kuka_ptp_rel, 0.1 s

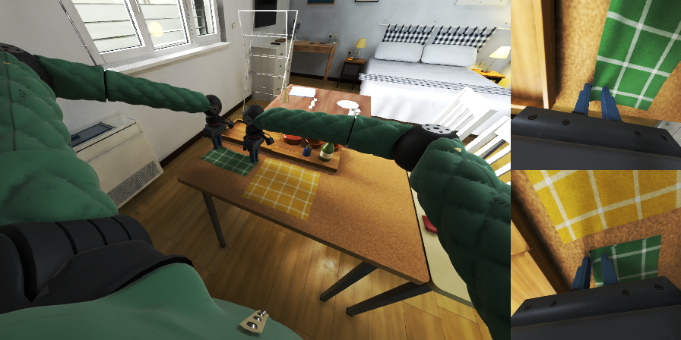R joints 87 -6 -96 82 -91 84 -3, 667 345 13, -2 -1 -100, -100 0 2, 19. L joints -49 110 31 108 96 -68 -59, 666 556 13, -1 1 -100, -100 -1 1, 20. Torso joints 565. Base. Camera 134 47 528, 63 35 -69, 48 -88 0

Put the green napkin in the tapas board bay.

R: PTP_REL {A1 0.00, A2 0.00, A3 0.00, A4 0.11, A5 -0.01, A6 0.00, A7 0.11}
R: GRIP(19.7)
L: PTP_REL {A1 0.06, A2 -0.05, A3 -0.03, A4 0.10, A5 -0.05, A6 -0.03, A7 0.07}
L: GRIP(19.9)
